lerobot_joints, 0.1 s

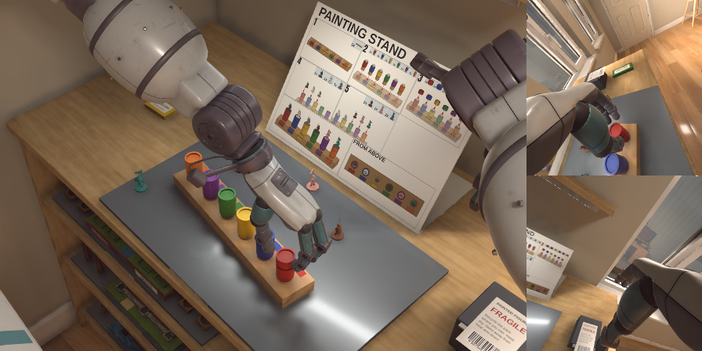R joints 105 55 -92 115 54 -74 72, 705 -208 401, 12 1 -99, 99 -10 12, 119, tips 21 -14 152, 30 130 154, 6 130 155. L joints 104 43 -127 113 74 -22 10, 555 60 110, -1 1 -100, -40 92 1, 37, tips 21 -29 153, 34 -86 155, 9 -87 154. Torso joints 561. Camera 55 -473 997, 46 55 -70, 76 -65 0
{"right_j1.pos": 105.3, "right_j2.pos": 55.1, "right_j3.pos": -91.6, "right_j4.pos": 115.3, "right_j5.pos": 54.4, "right_j6.pos": -74.2, "right_j7.pos": 71.7, "right_grip.pos": 100, "right_thumb_x.pos": 21.3, "right_thumb_y.pos": -13.6, "right_thumb_z.pos": 151.9, "right_index_x.pos": 29.9, "right_index_y.pos": 129.6, "right_index_z.pos": 153.6, "right_middle_x.pos": 5.8, "right_middle_y.pos": 130.3, "right_middle_z.pos": 154.5, "left_j1.pos": 104.3, "left_j2.pos": 43.0, "left_j3.pos": -126.5, "left_j4.pos": 113.1, "left_j5.pos": 73.9, "left_j6.pos": -22.3, "left_j7.pos": 10.3, "left_grip.pos": 31, "left_thumb_x.pos": 21.4, "left_thumb_y.pos": -29.1, "left_thumb_z.pos": 153.0, "left_index_x.pos": 33.6, "left_index_y.pos": -86.5, "left_index_z.pos": 154.8, "left_middle_x.pos": 8.6, "left_middle_y.pos": -87.1, "left_middle_z.pos": 154.4, "t1.pos": 561.5}

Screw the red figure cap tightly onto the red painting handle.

{"right_j1.pos": 105.2, "right_j2.pos": 55.1, "right_j3.pos": -91.6, "right_j4.pos": 115.3, "right_j5.pos": 54.4, "right_j6.pos": -74.2, "right_j7.pos": 71.7, "right_grip.pos": 100, "right_thumb_x.pos": 21.2, "right_thumb_y.pos": -13.5, "right_thumb_z.pos": 151.9, "right_index_x.pos": 30.0, "right_index_y.pos": 129.5, "right_index_z.pos": 153.6, "right_middle_x.pos": 5.7, "right_middle_y.pos": 130.2, "right_middle_z.pos": 154.5, "left_j1.pos": 96.7, "left_j2.pos": 46.5, "left_j3.pos": -117.4, "left_j4.pos": 116.8, "left_j5.pos": 51.9, "left_j6.pos": -32.7, "left_j7.pos": 37.0, "left_grip.pos": 32, "left_thumb_x.pos": 21.5, "left_thumb_y.pos": -28.8, "left_thumb_z.pos": 153.0, "left_index_x.pos": 33.5, "left_index_y.pos": -86.8, "left_index_z.pos": 154.8, "left_middle_x.pos": 8.6, "left_middle_y.pos": -87.2, "left_middle_z.pos": 154.4, "t1.pos": 561.5}
